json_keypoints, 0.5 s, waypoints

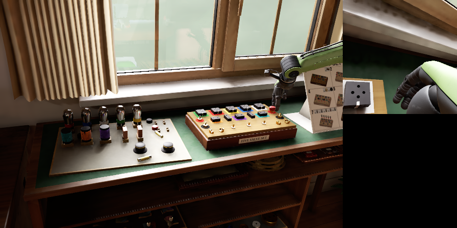R 365 -580 76, 4 4 -100, -56 -83 -6, 37, tips 11 16 125, 24 68 125, 6 68 125, -10 40 65. Base. Camera 1162 400 569, -28 -86 -43, -96 29 3
{"arm": {"points": [360.2, -584.2, 195.5, 381.5, -556.0, 77.3, 349.5, -603.1, 74.1], "thumb": [10.6, 16.0, 124.7], "index": [23.6, 68.3, 124.9], "middle": [5.8, 67.8, 124.9], "ring": [-9.9, 40.1, 65.3]}, "base": [0.0, 0.0, 0.000]}

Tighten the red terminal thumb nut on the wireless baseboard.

{"arm": {"points": [366.5, -569.6, 196.0, 387.2, -543.5, 77.9, 357.8, -585.0, 74.6], "thumb": [19.7, 22.4, 125.3], "index": [24.1, 67.7, 124.9], "middle": [5.8, 67.4, 124.8], "ring": [-9.9, 40.5, 64.7]}}
